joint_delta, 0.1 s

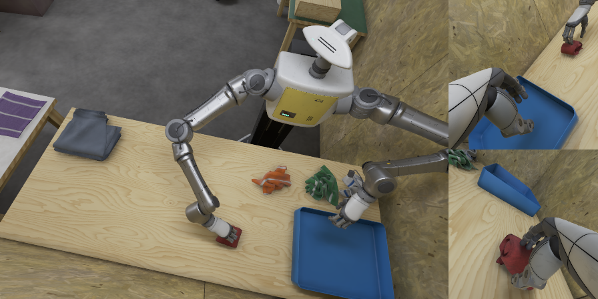R joints 49 57 -61 90 109 -39 -50, 665 -217 58, 7 20 -98, 32 92 21, 60, tips 12 13 134, 25 89 135, 7 89 135, -12 89 131. L joints 84 85 -99 144 41 -50 75, 521 222 253, 0 1 -100, -92 39 0, 43, tips 14 -21 134, 25 -80 135, 6 -81 135, -11 -81 131. Torso joints 771. Base. Camera 754 -292 1150, -43 -1 -90, -19 98 8

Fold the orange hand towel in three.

R564508419524428492607501t500500500i500500500m500500500 L499500500500498501501500t500500500m500500500 T501 B500500500
